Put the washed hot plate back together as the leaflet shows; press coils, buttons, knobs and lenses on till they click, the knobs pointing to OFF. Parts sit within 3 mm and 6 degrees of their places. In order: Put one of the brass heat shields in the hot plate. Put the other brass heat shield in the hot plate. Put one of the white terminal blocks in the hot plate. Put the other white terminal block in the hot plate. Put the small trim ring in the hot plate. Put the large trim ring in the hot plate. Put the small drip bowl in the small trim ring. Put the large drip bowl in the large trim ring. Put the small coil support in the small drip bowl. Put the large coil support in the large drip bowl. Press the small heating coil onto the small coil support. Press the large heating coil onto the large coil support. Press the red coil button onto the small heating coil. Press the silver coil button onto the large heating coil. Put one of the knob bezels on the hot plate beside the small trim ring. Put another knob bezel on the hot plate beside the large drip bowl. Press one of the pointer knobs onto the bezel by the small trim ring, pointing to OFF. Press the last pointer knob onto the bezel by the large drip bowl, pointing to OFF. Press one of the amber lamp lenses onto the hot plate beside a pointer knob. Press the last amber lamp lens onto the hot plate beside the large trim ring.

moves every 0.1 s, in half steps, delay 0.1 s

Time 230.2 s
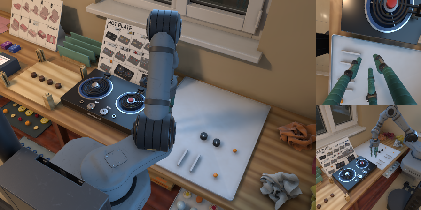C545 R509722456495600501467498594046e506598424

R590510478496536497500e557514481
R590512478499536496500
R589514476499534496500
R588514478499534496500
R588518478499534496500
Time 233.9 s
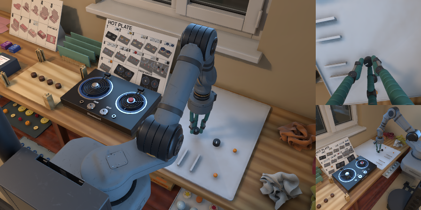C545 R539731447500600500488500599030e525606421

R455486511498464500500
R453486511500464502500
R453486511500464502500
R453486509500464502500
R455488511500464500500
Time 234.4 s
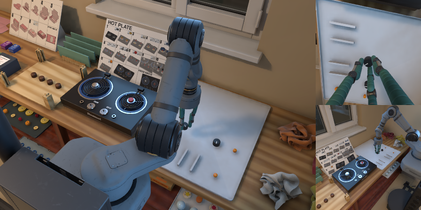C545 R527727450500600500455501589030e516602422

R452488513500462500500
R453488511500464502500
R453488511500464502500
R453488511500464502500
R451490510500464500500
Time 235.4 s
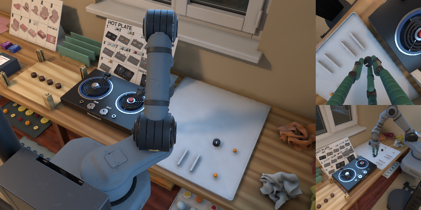C545 R501721456500600500408500540030e498597424

R453492511500464500500
R450492512500464502500
R452492513500464502500
R453492511500464500500
R453492511500464500500
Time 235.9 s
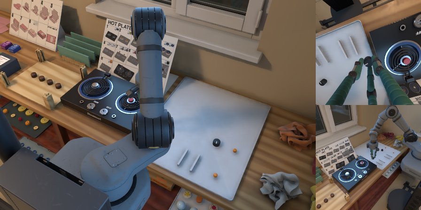C545 R488719459500600499400500506030e490596426

R451492510500464500500
R451492510500462500500
R453494511502462500500
R453494511502464502500
R450494512500464502500
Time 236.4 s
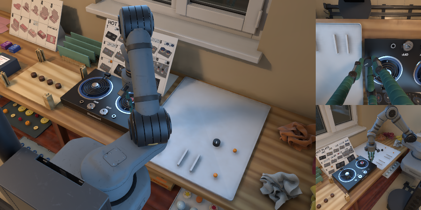C545 R475717462500600500404500471030e481596427

R451494510500464500500
R453496511500464500500
R451496510500464500500
R453496511500464500500
R452496513500464500500
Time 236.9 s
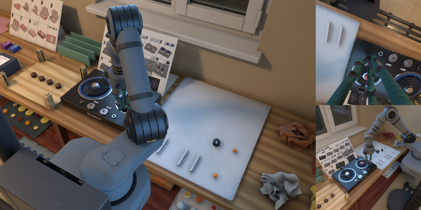C545 R463715465500600500418500443030e474597428

R452496513500464502500
R453498511502464502500
R451500510502464500500
R451502510500464500500
R453506511500466500500
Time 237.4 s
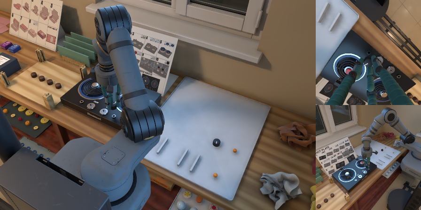C545 R448715468500600500445500416030e464599431

R457508511502468500500
R470510508502474500500
R479510504500482502500
R489510502500488502500
R496508501500492500500
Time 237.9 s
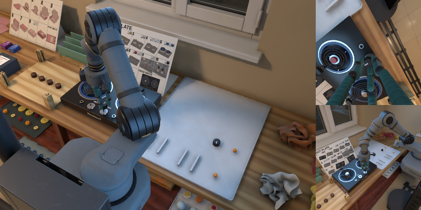C545 R440717470500600500467499406030e459602433

hold
R500500500
hold
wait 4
R500502500
R500504500500502500500
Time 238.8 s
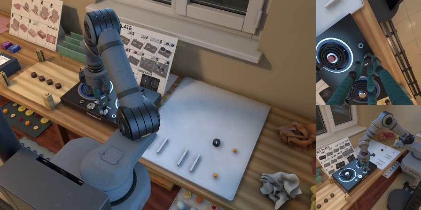C545 R439718471500600500469500405030e459602434

R500506500
R498508498500504500500
R498508498
R500508500
R502510500
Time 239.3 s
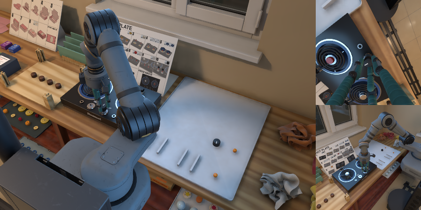C545 R439720470500600500467500406030e458603434

R500510500
R500508500
R500508500
R500508500
R500510500
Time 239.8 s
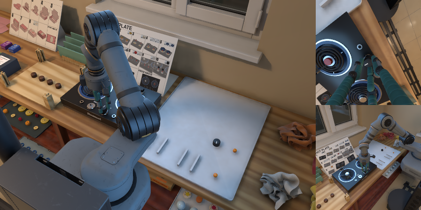C545 R439722470500600500467500406030e458605435

R500510500
R500510500e502510500
R500500500e502500498
Re500496502
hold
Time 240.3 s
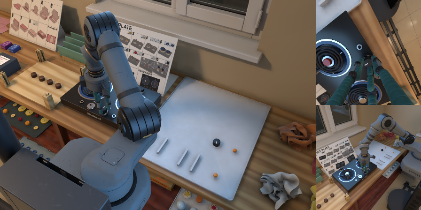C545 R439723470500600500467500406030e457605435

hold
hold
hold
R500500500500500500514
R500500500500500502512
hold
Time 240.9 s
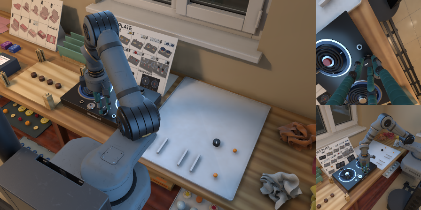C545 R439723470500600501467501406033e457605435

hold
hold
hold
hold
hold
R504480499500500500504
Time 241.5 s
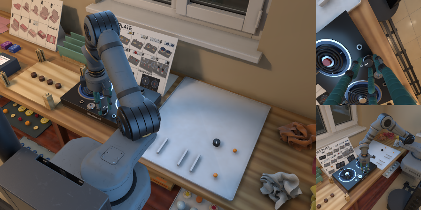C545 R439723470499600500467500406042e458605435

R513462497
R544460487498502500500
R576470479498504498500
R595480477500506500500
R599488474500504500500
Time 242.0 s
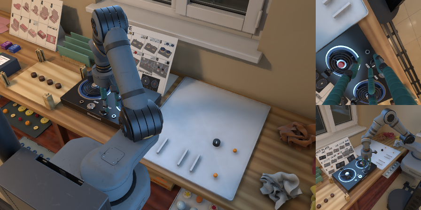C545 R453715467500600500464500407046e469597429

R600496472498504500500
R600500472498504498500
R599504474500504498500
R599504474500504500500
R600506472498504500500
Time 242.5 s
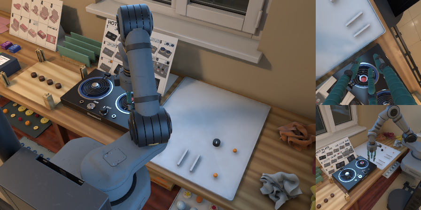C545 R480715459499600500461500408046e486594423

R602508472498504498500
R599510474500506498500
R599510474
R600512472500504500500
R602512472500506500500
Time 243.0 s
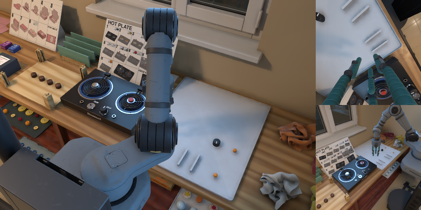C545 R505717452500600500458500409046e500594419

R599514474
R597516473498504498500
R599516474
R599516474500504498500
R597518473500506498500
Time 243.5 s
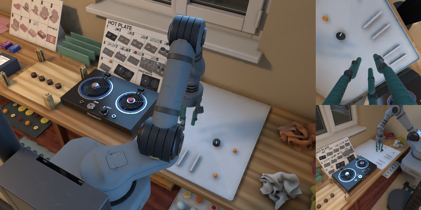C545 R535722444499600500454499411046e522599414

R597520473500506498500
R595522475500504498500
R591524476500504498500
R571522482
R550518488500502498500
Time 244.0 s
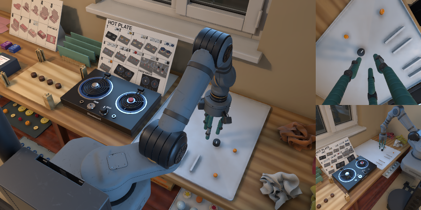C545 R559728437499600499450499413046e537606409

R530512492
R520510494
R511508498
R504506499
R500504500
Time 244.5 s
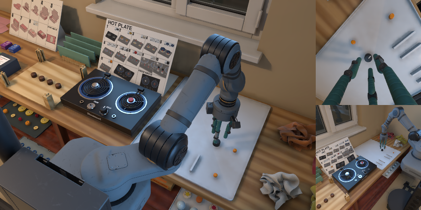C545 R564730435500600499450500413046e541609409

hold
hold
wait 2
R500510502
R500522502
R500526502502502500500
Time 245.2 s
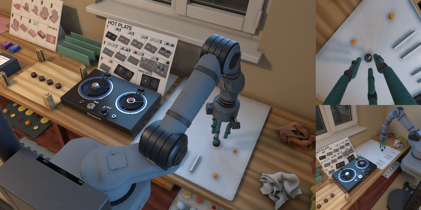C545 R564732435500600500450500413046e541611410

R500526502
R500524500
R500522500500500500475
R502514500
R500508500
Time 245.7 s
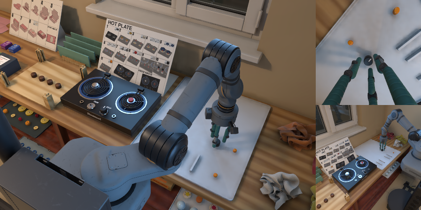C545 R564739436500600500449500414044e543615411

hold
hold
hold
hold
hold
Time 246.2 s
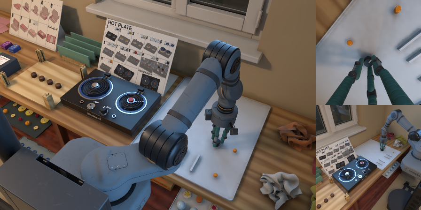C545 R564739436500600500449500414030e543615411

hold
R489486504500510500500
R476474507500522500500
R461470512500532500500
R450472514500536500500
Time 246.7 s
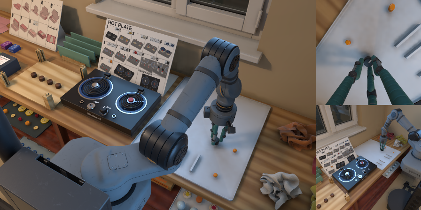C545 R561736437500600501440501420030e539611412

R446476515500536502500
R443480517500536502500
R445482517498538502500
R443482517498538502500e461484508
R443484517500536500500
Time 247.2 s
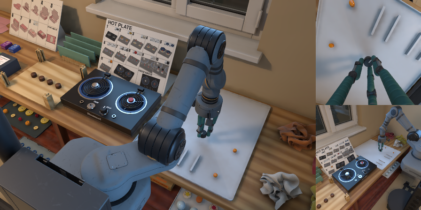C545 R546729441500600500416500446030e529604415

R444484515500538500500
R443484517500538502500
R443486517500538502500
R443486519500538502500
R441486516500538500500
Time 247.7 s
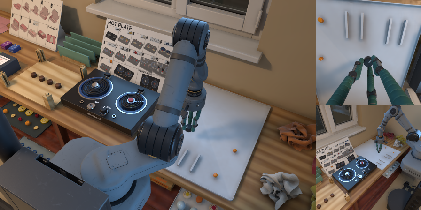C545 R530725446500600500402500479030e518600419

R441488516500536500500
R443488517500536500500
R443488517500538502500
R443488517500538502500
R443488517500536502500
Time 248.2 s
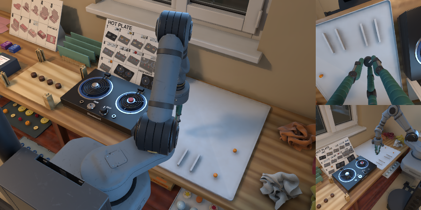C545 R515722451500600500401500514030e507596422

R441488516500536500500
R441490516500538500500
R443490519500538500500
R443490519500536502500
R443490517500536502500
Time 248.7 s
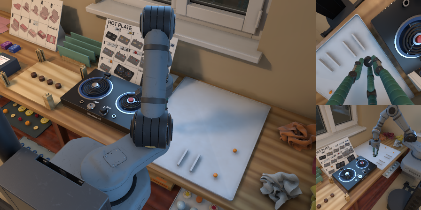C545 R499719456500600500412500548030e496594425

R441490516500538500500
R441490516500538500500
R441490518502538500500
R443492519502536502500
R441492516500536502500
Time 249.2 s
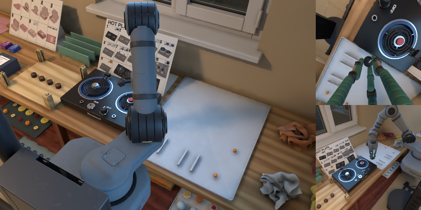C545 R485716460500600500432500573030e487593427

R441492516500538500500
R443492519500538500500
R443494519500538500500
R443494517500536500500
R441494516500536500500
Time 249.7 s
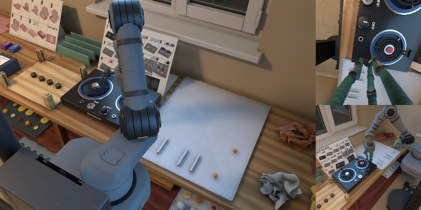C545 R468714466500600500465500594030e474593430

R441494516500538500500
R441496516500538500500
R441496518502536500500
R441496518502536502500
R441498518500536502500
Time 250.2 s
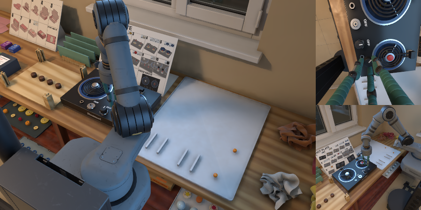C545 R451713470500600500499500600030e463595433

R441500516500538500500
R441500518500538500500
R441500516502536500500
R441504516502536500500
R443506517500538500500
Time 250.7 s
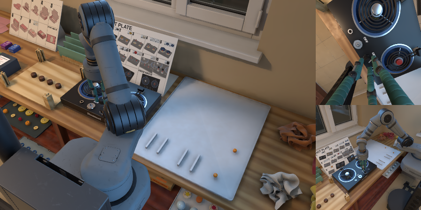C545 R436713475500600500534500594030e451598436

R447512518500536500500
R452516515502532500500
R467518510502524500500
R480516506502516500500
R491514504500510502500
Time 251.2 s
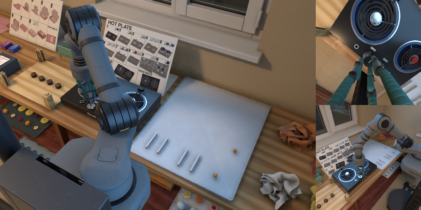C545 R424716479501600501560499580030e443603439

R498510502500506502500
hold
hold
R500500500
hold
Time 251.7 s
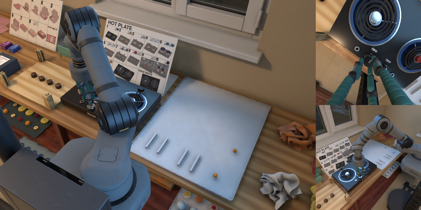C545 R423718479500600501563500578030e443604440

hold
R500500500500502500500
hold
hold
hold
